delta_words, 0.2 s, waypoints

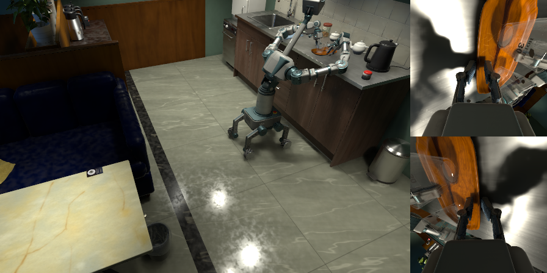R 1152 978 2372, -17 87 46, 30 49 -82, 24. L 1103 978 2513, 18 86 -48, 29 -51 -81, 24. Base. Camera 1207, 0 64 77, 100 0 0

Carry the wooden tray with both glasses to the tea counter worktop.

R up 1 tipaway 0 close 1 L right 1 up 1 away 1 tipaway 0 close 1 B500500500
